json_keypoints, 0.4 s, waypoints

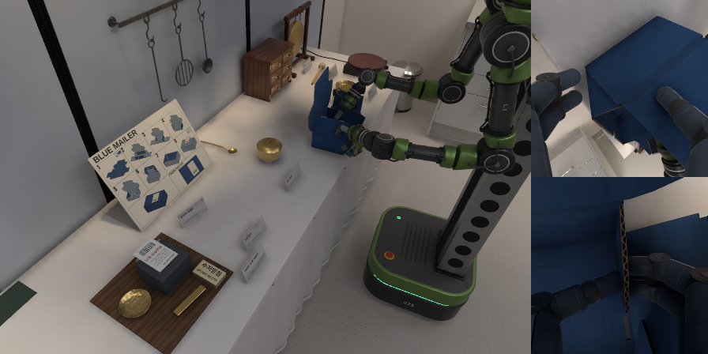R 570 -125 33, 43 -11 -90, -5 -99 10, 0, tips 0 -5 126, 12 10 131, -12 8 131. L 467 119 87, 47 -49 -74, 72 -26 64, 73, tips 0 46 146, 12 -44 147, -12 -44 147. Base. Camera 264 1371 1006, 30 -68 -67, -91 -41 1
{"right": {"points": [518.6, -111.5, 141.0, 570.4, -114.6, 32.4, 569.5, -134.5, 34.4], "thumb": [0.0, -4.5, 126.0], "index": [11.5, 9.9, 130.8], "middle": [-11.5, 8.4, 131.0]}, "left": {"points": [410.0, 177.3, 175.5, 500.2, 106.8, 116.8, 432.8, 131.1, 57.6], "thumb": [0.0, 45.7, 145.9], "index": [11.5, -44.5, 146.5], "middle": [-11.5, -44.2, 146.7]}, "base": [0.0, 0.0, 0.000]}

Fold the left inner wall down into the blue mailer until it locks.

{"right": {"points": [518.4, -111.5, 138.8, 569.6, -114.3, 29.8, 568.7, -134.2, 31.8], "thumb": [0.0, 7.3, 116.4], "index": [11.5, 0.9, 127.6], "middle": [-11.5, -5.6, 121.2]}, "left": {"points": [404.3, 165.5, 172.6, 498.9, 100.6, 114.7, 430.6, 118.6, 55.9], "thumb": [0.0, 44.7, 145.8], "index": [11.5, -44.4, 146.1], "middle": [-11.5, -44.0, 146.5]}, "base": [0.0, -0.1, 0.000]}
